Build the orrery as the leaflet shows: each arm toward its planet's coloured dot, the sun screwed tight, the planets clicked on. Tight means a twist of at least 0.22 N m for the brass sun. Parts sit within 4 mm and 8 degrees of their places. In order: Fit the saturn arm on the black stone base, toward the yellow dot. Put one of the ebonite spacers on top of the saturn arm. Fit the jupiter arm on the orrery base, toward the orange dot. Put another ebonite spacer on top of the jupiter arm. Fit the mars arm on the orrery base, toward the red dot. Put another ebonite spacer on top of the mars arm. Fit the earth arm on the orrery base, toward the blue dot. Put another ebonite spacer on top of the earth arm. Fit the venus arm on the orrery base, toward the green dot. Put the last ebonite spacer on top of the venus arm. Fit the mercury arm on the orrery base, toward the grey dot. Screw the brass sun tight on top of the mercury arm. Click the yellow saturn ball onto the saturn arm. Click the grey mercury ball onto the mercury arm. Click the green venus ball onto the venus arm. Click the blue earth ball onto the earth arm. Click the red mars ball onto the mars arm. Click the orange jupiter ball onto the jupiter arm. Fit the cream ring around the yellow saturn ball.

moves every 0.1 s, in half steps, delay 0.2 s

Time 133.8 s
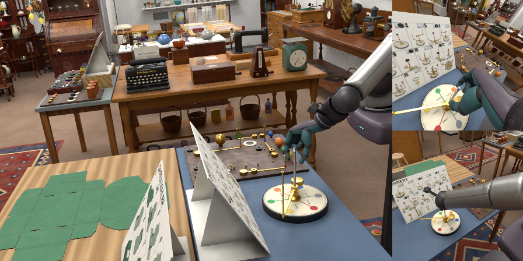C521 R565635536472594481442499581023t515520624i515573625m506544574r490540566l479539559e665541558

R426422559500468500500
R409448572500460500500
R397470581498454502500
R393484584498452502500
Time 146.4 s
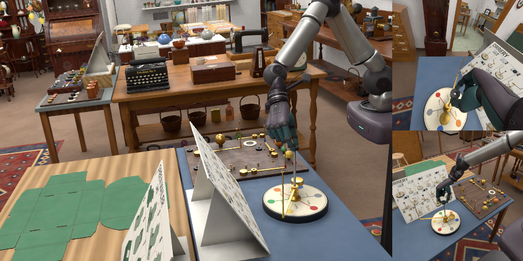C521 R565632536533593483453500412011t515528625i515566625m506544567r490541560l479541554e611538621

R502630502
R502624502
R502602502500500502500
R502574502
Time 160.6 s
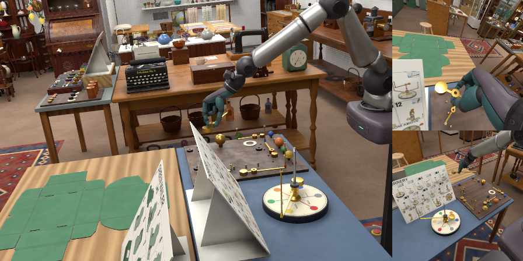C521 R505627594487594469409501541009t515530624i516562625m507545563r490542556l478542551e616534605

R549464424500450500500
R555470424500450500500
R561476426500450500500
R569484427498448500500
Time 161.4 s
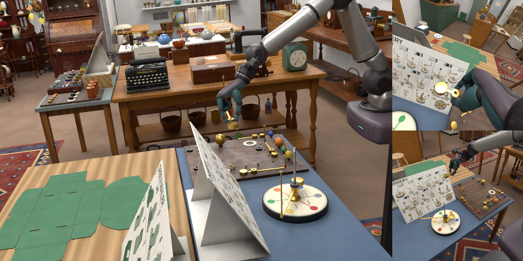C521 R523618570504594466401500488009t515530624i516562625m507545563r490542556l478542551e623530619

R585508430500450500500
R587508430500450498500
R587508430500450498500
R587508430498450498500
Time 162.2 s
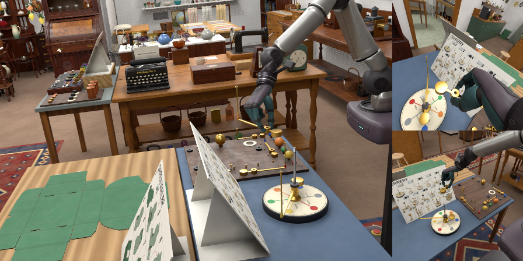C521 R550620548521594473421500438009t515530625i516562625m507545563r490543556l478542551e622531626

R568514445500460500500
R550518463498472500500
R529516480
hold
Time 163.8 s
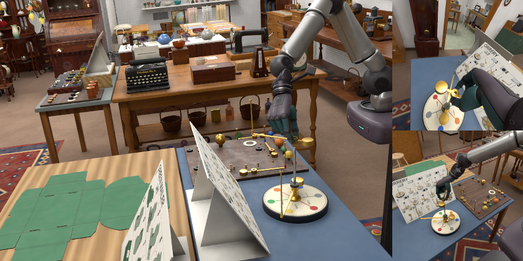C521 R564625536528594482443501418009t515530625i516562625m507545563r490543556l478542551e616535625

R502524502
R502542502
R502566502
R502594502
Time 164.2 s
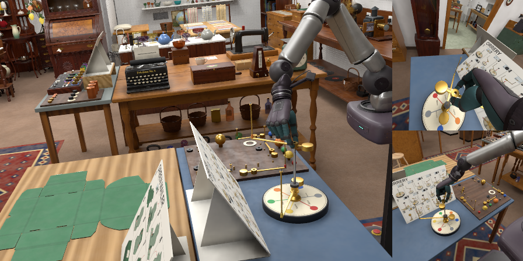C521 R564629536528594482444501417009t515530625i516562625m507545563r490543556l478542551e613536625

R502614502
R502622502
R502618502
R502596502
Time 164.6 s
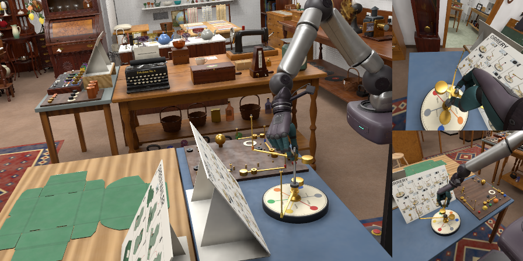C521 R564644536529594482444501417009t516530625i516562625m507545563r490543556l478542551e603544626

R502572502
R502542502
hold
hold
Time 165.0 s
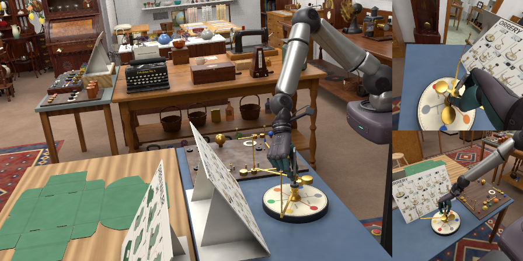C521 R564659536529594482444501417009t516530625i516562625m507545563r490543556l478542551e595552626

hold
hold
R502502502t501509498i501492498
Rt500503499i500498499
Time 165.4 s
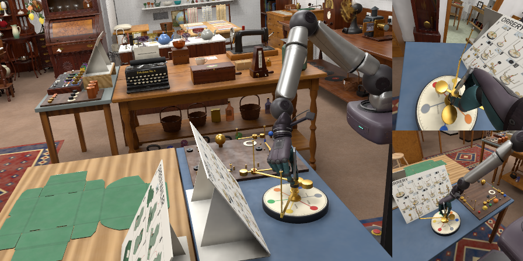C521 R564660536528594482444501417010t516529625i516563625m507545563r490543556l478542551e595553626

Rt500499500i500501500
R502500502t500496500i500503500
Rt500495500i500505500r500500501
Rt500490500i500511500m500501503r500499502l500500503
Rt499493500i499508500m500498507r500498506l500499504
Rt499496500m500498508r500499504l501498506
Rm499499507r500499506l500499503
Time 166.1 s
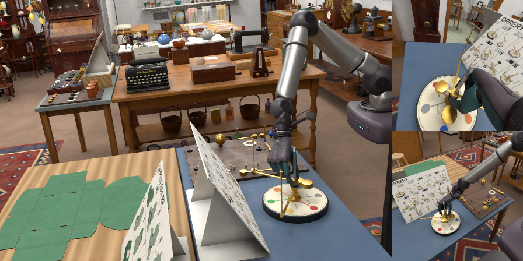C521 R564660536528594482444501417023t516521625i515572626m507545566r490542558l478541553e595553626

Rt500501500m499500505r500499505
R502494502m500500502l500500502
R502470502m500500502
R502438502r500500501
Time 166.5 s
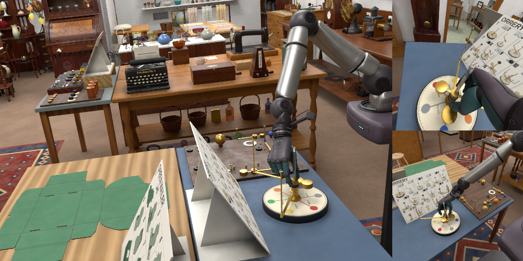C521 R564660536528594482444501417023t515521625i515574626m506543573r490540565l478540557e595553626

R502398502
R502372502l501499501
R500354504502500500500
R495358508502504502500
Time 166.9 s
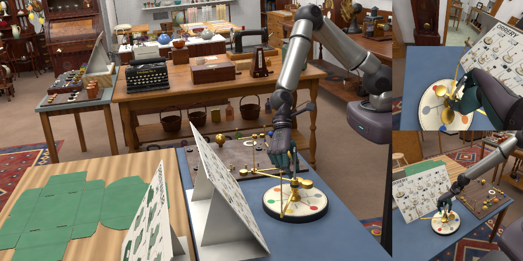C521 R564647536528594482444501417023t515521625i515573626m506543574r490540566l478540559e603545626

R476388526507514510500
R453428547513526517500
R434464565517534521500
R427482569520540523500
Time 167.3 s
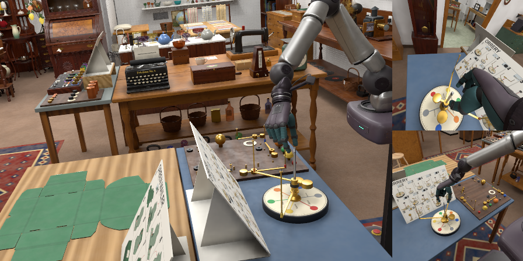C521 R561628539523596483439501421023t515521625i515573626m506543574r490540566l479539559e617534624

R425492571522540523500
R425496571522542523500
R428502567524538522500
R436512559521534519500
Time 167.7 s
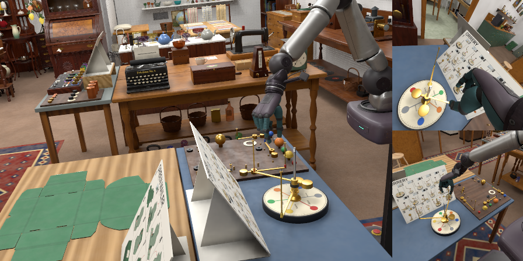C521 R547627551508599492422501438023t515521625i515573626m506543574r490540566l479539559e624529618

R457524541515524513500
R476534524509514507500
R493530513
hold
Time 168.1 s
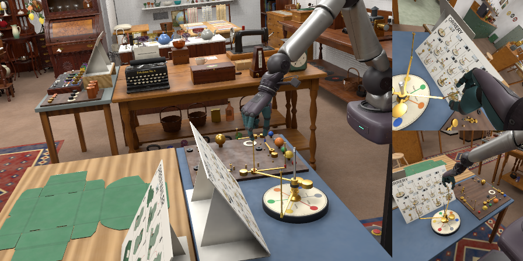C521 R540629557501600499415500448023t515521625i515573626m506543574r490540566l479539559e626529610

hold
R502502502
hold
hold
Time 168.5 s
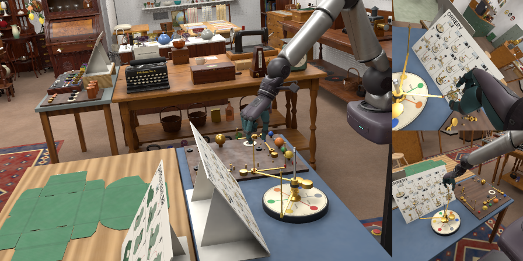C521 R540631558500600500414500449023t515521625i515573626m506543574r490540566l479539559e625529610

R509500511
R516500523
R522500531
R526500532
R524500528
R524500524
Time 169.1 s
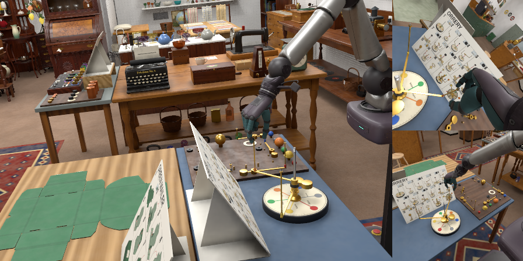C521 R542631561500600500414500449023t515521625i515574626m506543574r490540566l479539559e627528612

R519502521
R519502519
R515500517
R515500515
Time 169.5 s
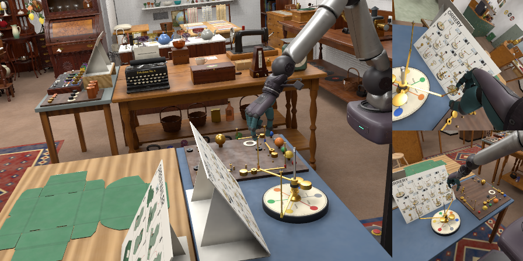C521 R545631565500600500414500449023t515521625i515574626m506543574r490540566l479539559e630527614

R513500513
R511502509
R509502507
hold
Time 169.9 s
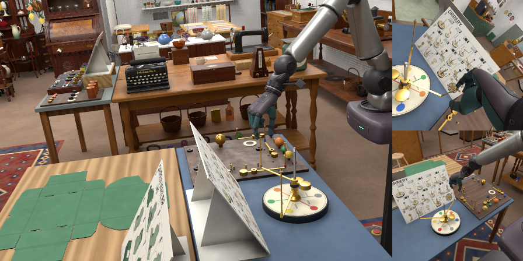C521 R547631566500600500414500449023t515521625i515574626m506543574r490540566l479539559e631526615

hold
R502500502
hold
hold
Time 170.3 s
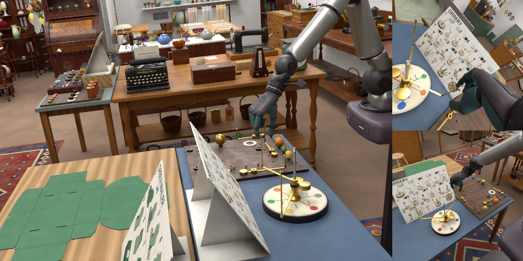C521 R547631567500600500414500449023t515521625i515574626m506543574r490540566l479539559e632526615

R504500502
R504500504
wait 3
R504502502
R504502504
hold
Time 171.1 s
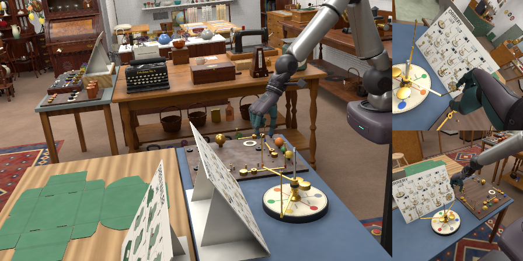C521 R548631567500600500414500449023t515521625i515574626m506543574r490540566l479539559e632526616

hold
R502500502
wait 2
R502474502
R501452510500498500500
R491458537498486498500e518496531
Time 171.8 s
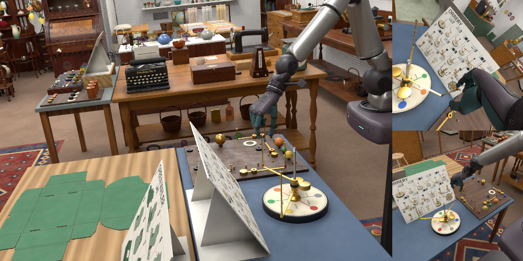C521 R548631567500600500414500449023t515521625i515574626m506543574r490540566l479539559e633526616

R483488567494474494500e484510563
R470526594489462493500e449530598
R465550609487456491500
R466562615485452491500
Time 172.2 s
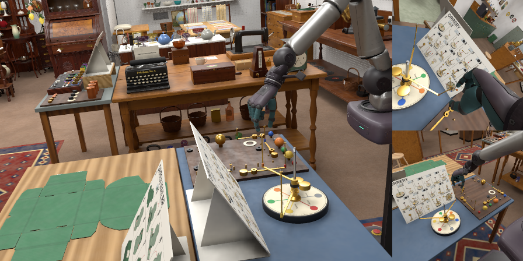C521 R547626573502600499418501442023t515521625i515574626m506543574r490540566l479539559e632526623

R472568616487450491500
R478572618487450489500
R486574619489450489500
R494576619491452487500
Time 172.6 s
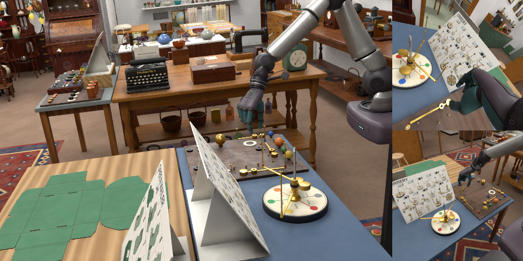C521 R541636590508599494436500423023t515521625i515574626m506543574r490540566l479539559e620537643

R502578620491452487500
R510578620493452486500
R516578619495452484500
R524576619497452484500
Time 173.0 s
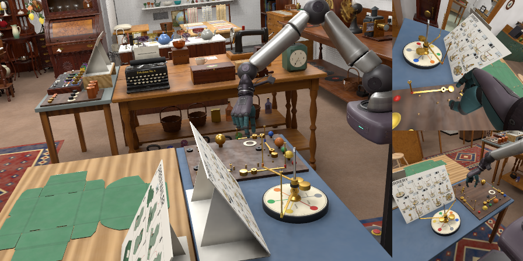C521 R540647608517598492458500409023t515521625i515574626m506543574r490540566l479539559e611552657

R532576618497452484500
R536576616497452484500
R538574612499454484500
R530566588499462488500
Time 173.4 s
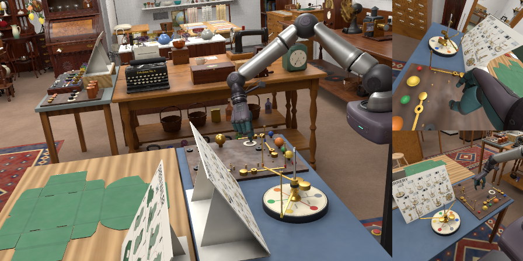C521 R545660629528596496486499401023t515521625i515574626m506543574r490540566l479539559e605565665

R522556563501474492500
R514538533502484494500
hold
hold
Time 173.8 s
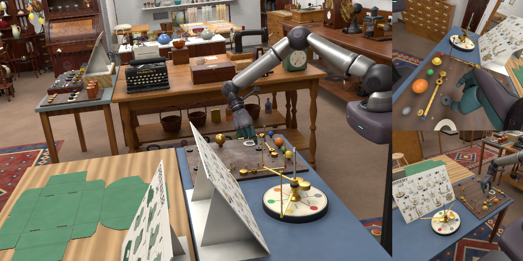C521 R549669641533594500502499400023t515521625i515574626m506543574r490540566l479539559e601575667

R502502500500500500500
hold
hold
hold
hold
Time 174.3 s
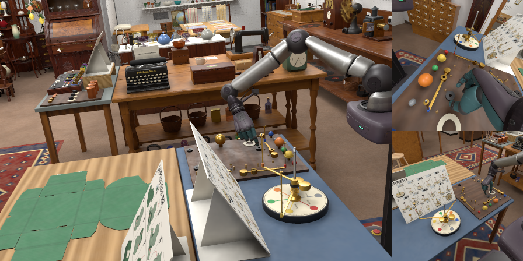C521 R549670642534594501504499400023t515521625i515574626m506543574r490540566l479539559e600576667

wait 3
R502502498
hold
hold
R506516498
R512530497
R516542499502500500500
R518542499
R514530499
